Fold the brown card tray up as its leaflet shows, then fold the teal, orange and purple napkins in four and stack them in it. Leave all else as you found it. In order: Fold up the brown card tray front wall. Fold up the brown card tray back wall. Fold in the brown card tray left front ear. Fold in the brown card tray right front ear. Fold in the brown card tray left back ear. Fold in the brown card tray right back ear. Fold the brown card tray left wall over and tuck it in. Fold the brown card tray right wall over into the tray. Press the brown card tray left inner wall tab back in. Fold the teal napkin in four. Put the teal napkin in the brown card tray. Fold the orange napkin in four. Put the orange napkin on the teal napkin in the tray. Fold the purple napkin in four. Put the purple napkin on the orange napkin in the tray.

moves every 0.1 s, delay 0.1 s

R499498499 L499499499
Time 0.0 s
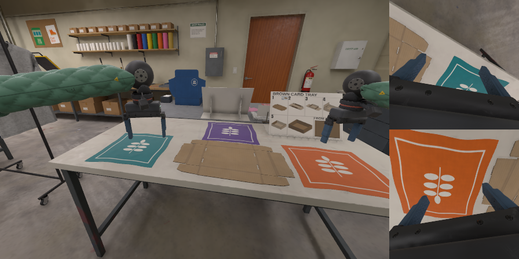C523 R641569382500600500401500490110e688550270 L456562378500600500401500490110e347524317 E494522

B502500496
B508499487
B516498476
B523496465
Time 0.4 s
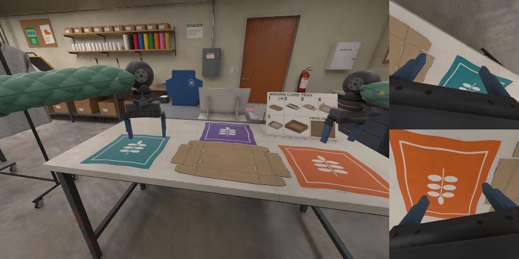C523 R641569382500600500401500490110e688550272 L456562379500600500401500490110e346524316 E494522

B529495456
B533495450
B533495448
B532495449
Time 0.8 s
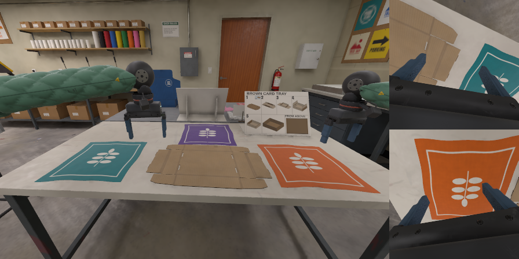C523 R641570382500600499401500490110e687550272 L456562379500600500401500490110e345524312 E494522

B530495453
B525496461
B519497470
B512498481
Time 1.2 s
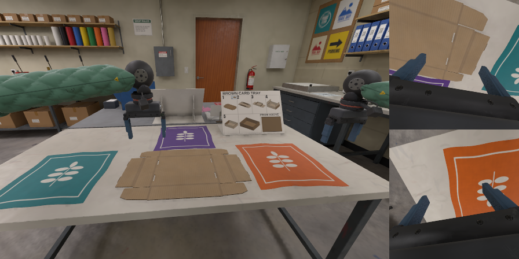C523 R640569381500600500401500490110e687550271 L456562378500600500401500490110e345524314 E494522

hold
hold
hold
hold
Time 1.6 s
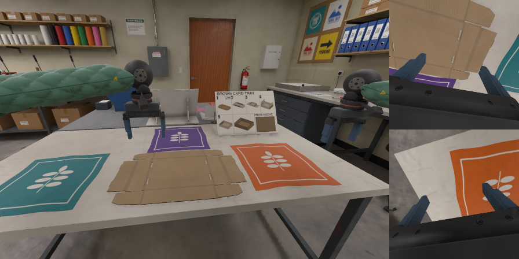C523 R640568381500600500401500490110e688550270 L456562378500600500401500490110e346524317 E494522

hold
hold
hold
hold
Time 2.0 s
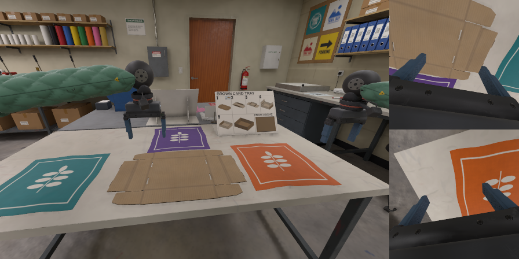C523 R640569382500600500401500490110e688550270 L456562378500600500401500490110e347524317 E494522

R499498499 L499499499
R499499499
Re499496504 Le503500505
hold
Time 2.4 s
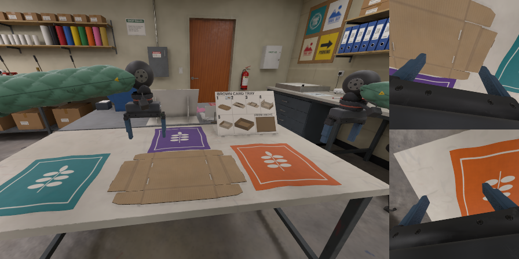C523 R640570382500600500401500490110e688551270 L456563379500600500401500490110e347524317 E494522

Re499491503 L499499498e502497504
Re499490502 Le502497504
R499498499e500488502 Le502495505
Re500488502 L499500499e502495505
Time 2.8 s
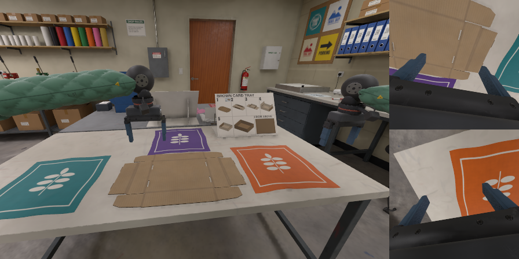C523 R640573382500600500401500490110e689552270 L456566378500600500401500490110e346526317 E494522

Re500486502 Le502493505
Re500485502 Le501493505
Re500483502 Le501492506
Re500483502 Le502492506
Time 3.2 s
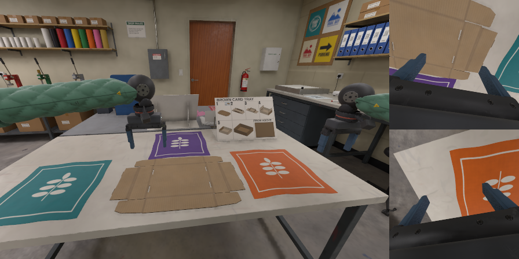C523 R640581382500600500401500490110e689554268 L456574378500600500401500490110e345530318 E494522

Re500482502 Le502491505
Re500482502 Le502491505
Re500482502 Le502491506
Re500481502 Le502491506
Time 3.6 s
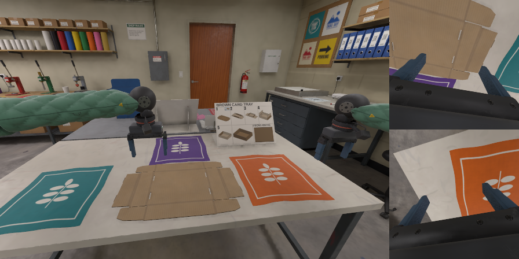C523 R640591382500600500401500490110e690556267 L456584378500600500401500490110e345534318 E494522

Re499480503 Le502490505
Re499481504 Le502491505
Re499481504 Le503492506
Re499480504 Le503491506
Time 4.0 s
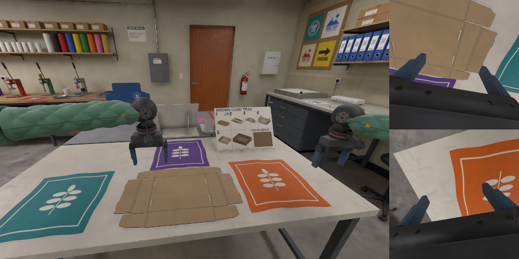C523 R640600382500600500401500490110e690557265 L456593378500600500401500490110e344538319 E494522

Re499479504 Le503490506
Re499478505 Le503490505
Re499480505 Le503491505
R500497499e499481506 Le503492505
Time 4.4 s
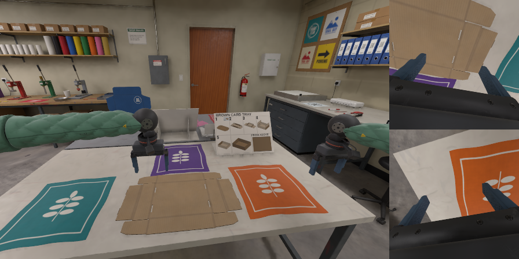C523 R640608382500600500401500490110e690559265 L456601378500600500401500490110e344542319 E494522

Re499482506 Le503492505
Re499484506 Le503494505
R499498498e498486506 L499498499e504496505
Re498488507 Le504496505
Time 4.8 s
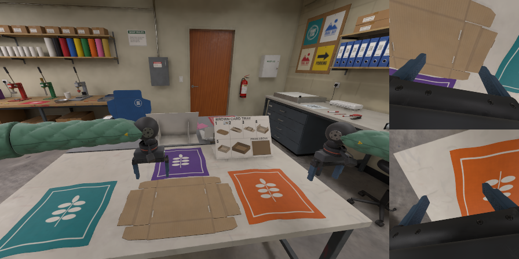C523 R640616381500600500401500490110e690560265 L456609378500600500401500490110e344545320 E494522

Re498490507 Le504497505
hold
R499497499e498494507 Le504500504
Re499495508
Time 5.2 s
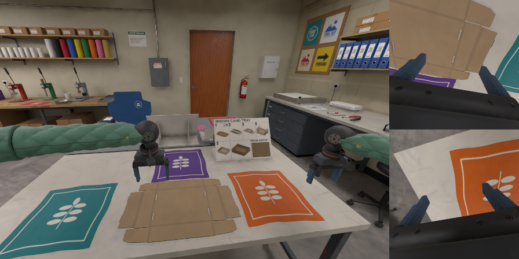C523 R640619381500600500401500490110e690559264 L456612378500600500401500490110e344546320 E494522

hold
hold
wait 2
E501504
E506523
